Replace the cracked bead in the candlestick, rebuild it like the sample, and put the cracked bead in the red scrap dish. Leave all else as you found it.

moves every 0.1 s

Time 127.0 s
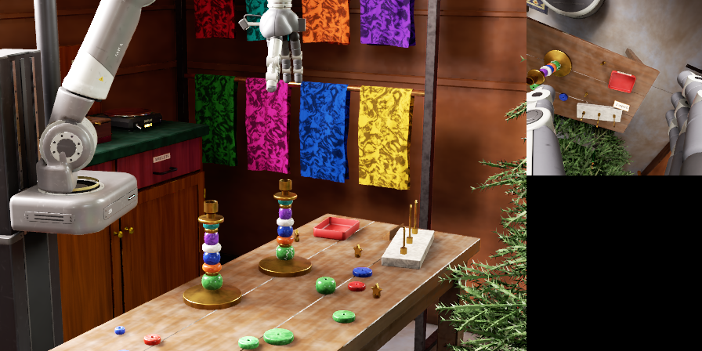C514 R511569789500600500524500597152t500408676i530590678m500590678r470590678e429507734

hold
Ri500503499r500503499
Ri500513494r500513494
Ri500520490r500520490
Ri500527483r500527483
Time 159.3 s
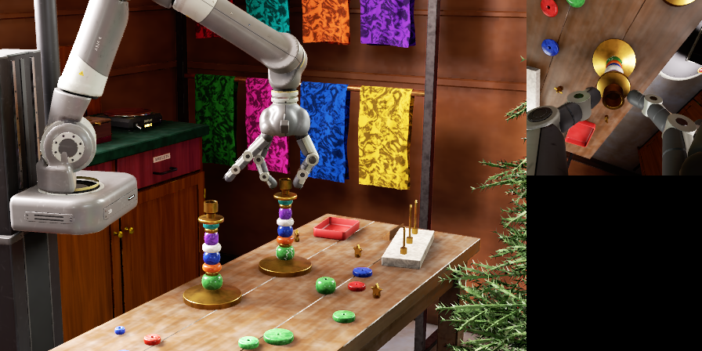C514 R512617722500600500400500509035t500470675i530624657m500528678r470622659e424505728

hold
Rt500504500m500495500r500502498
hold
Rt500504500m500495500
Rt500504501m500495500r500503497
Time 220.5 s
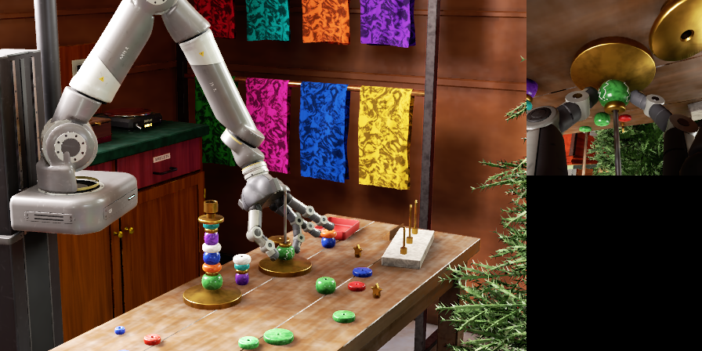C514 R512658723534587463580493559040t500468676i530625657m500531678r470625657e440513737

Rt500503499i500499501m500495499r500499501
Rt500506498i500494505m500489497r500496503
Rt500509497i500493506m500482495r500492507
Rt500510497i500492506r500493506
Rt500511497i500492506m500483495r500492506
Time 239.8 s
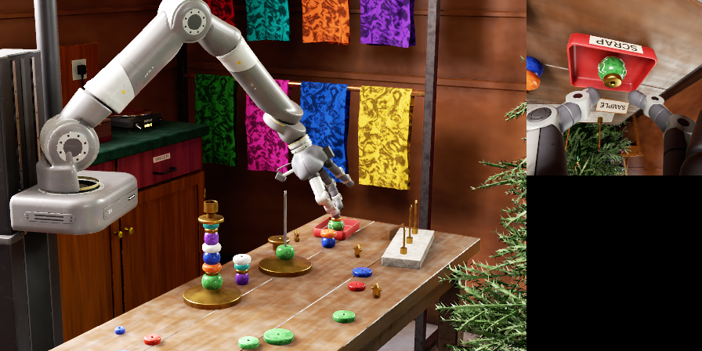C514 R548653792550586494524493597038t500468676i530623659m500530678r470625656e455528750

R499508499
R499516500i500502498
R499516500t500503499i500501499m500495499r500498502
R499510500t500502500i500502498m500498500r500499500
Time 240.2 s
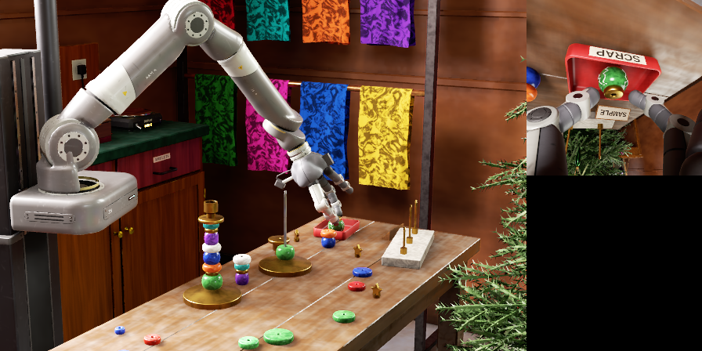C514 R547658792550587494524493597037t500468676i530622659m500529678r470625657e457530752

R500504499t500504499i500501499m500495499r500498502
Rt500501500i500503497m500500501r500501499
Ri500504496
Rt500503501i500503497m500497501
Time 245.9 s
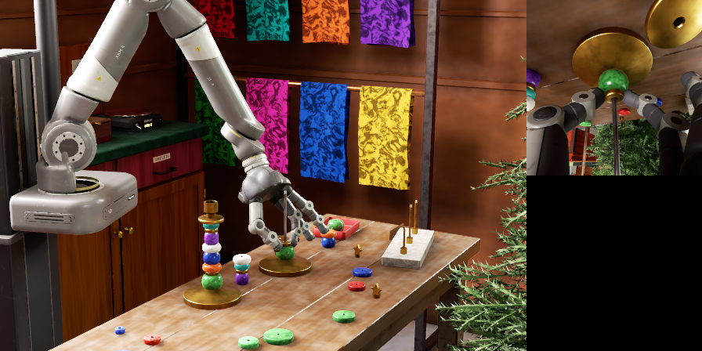C514 R512654723534586463580494559021t500476675i530594676m500521678r470595676e437511734

Rt500499500m500501500
Rt500498500m500502500
Rt500496500m500503500
Rt500496500m500503500
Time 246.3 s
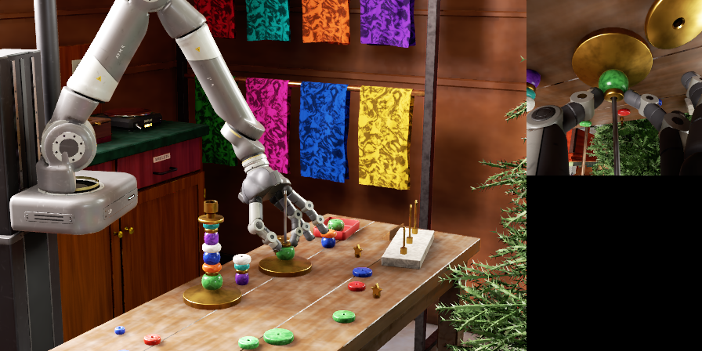C514 R512654723534586463580494559026t500474675i530594676m500523678r470595676e437511734

Rt500496500i500504498m500504500r500504498
hold
R500499500t500496500i500508496m500504500r500508496
R500493500t500498501i500517491r500515492
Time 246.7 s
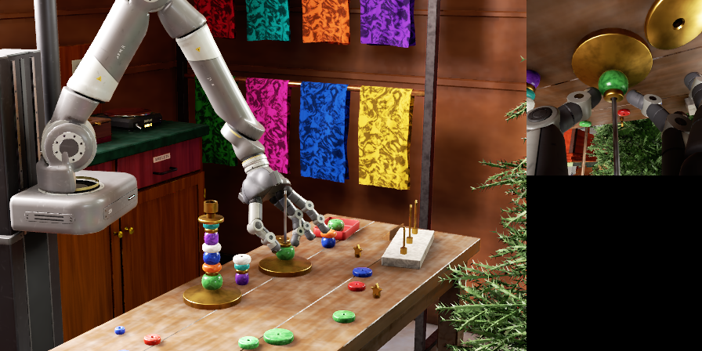C514 R512654723534586463580494559035t500470675i530598674m500528678r470599674e437511734

R500484500i500517491r500516490
R500471499t500499500i500514491r500516489
R500459500i500512491r500513490
R500453500i500509493r500509493
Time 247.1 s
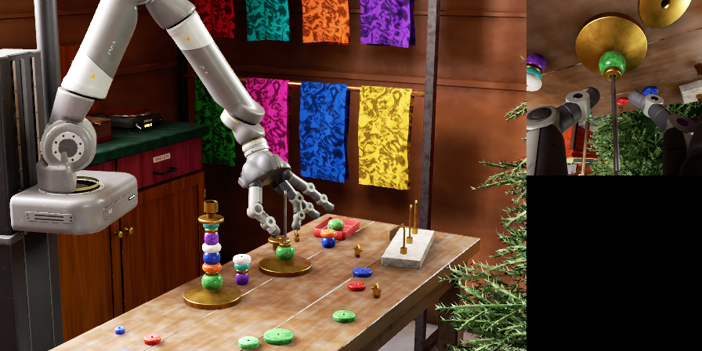C514 R512642723535586463580493560038t500468676i530618662m500529678r470619661e427506731

R500451499i500506495r500505496
R501451500
R501453501t500496500i500501499m500504499r500501499
R505461507500499500500t500494500m500506499
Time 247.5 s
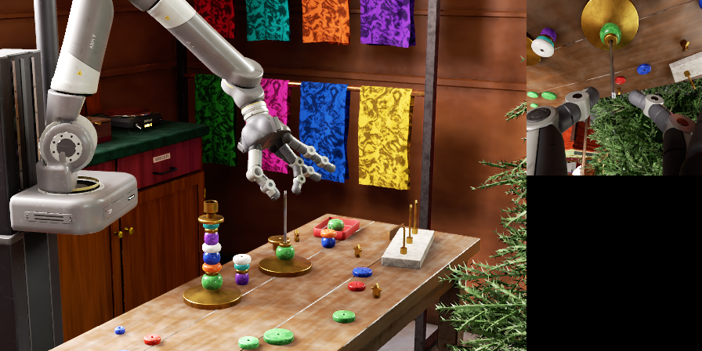C514 R512620723535586463580493560040t500467676i530623659m500530678r470624657e412501728

R511472515500497500500t500495500i500502498m500505500
R520489527500494500500
R526504536500491500500
R528517540500490500500i500503497
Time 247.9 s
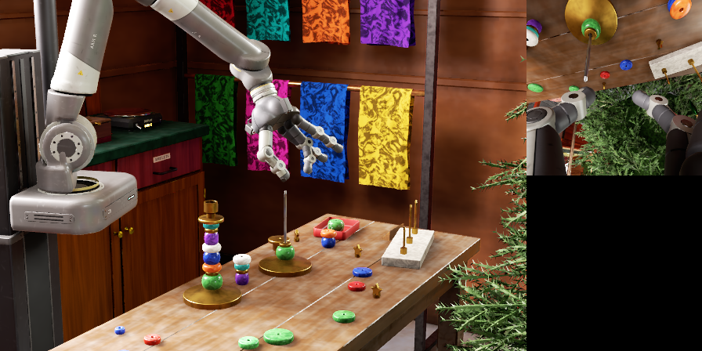C514 R518613732537586466576493565049t500462676i530623659m500535678r470624657e415502729

R528524540500490500500
R526530537500489500500
R524535534500489499500
R521539531501489499500
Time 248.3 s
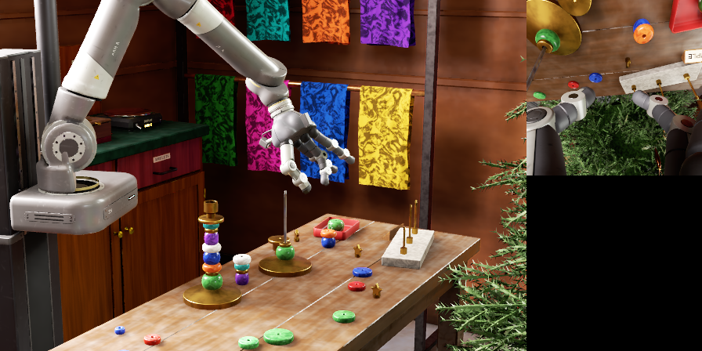C514 R531625749541587472565494576049t500462676i530623659m500535678r470624657e431509735

R519542528501489499500
R516546523500489499500e533521511
R512546517500490499500
R506537509501493499500
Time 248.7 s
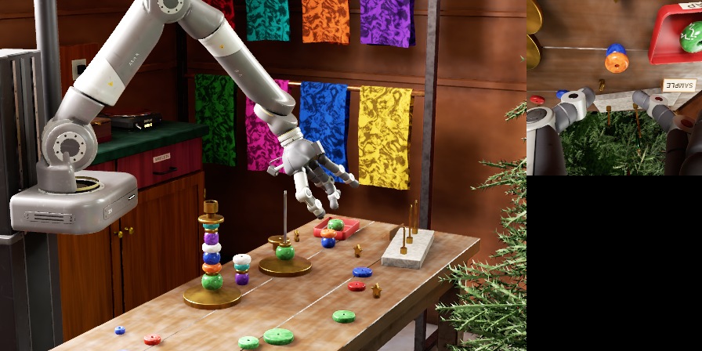C514 R540646761546586479551494586049t500462676i530623659m500535678r470624657e446518740

R502524503
R500512501
hold
hold
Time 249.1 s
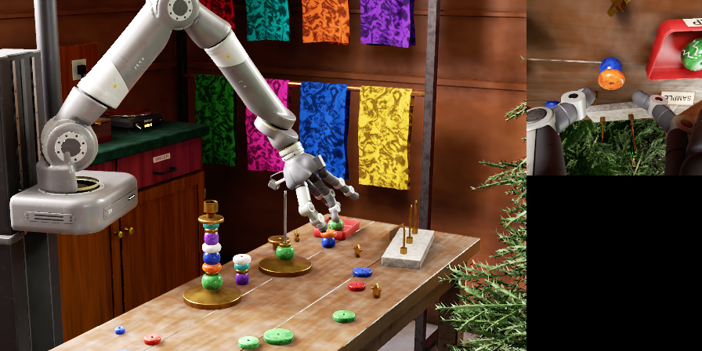C514 R540653763547586481548493587049t500462676i530623659m500535678r470624657e449521742

hold
R499500499
hold
R500503499
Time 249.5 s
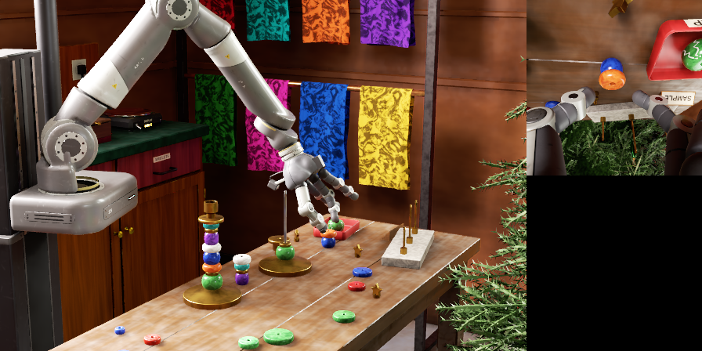C514 R540653762547586481548493587049t500462676i530623659m500535678r470624657e449521742

R500507498
R500511499
R500512500i500502498m500499500
R500511500t500503500i500501499m500495499r500499501
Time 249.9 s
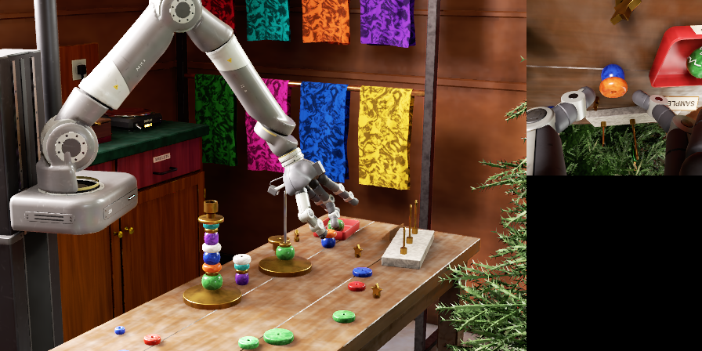C514 R540657762547586481548493587049t500462676i530622659m500535678r470624657e451523744

R499509499t500502500i500502498m500499500r500501500
R499505500t500504500i500502498m500494499r500499501
R500501500t500501500i500504496m500501500r500500499
hold
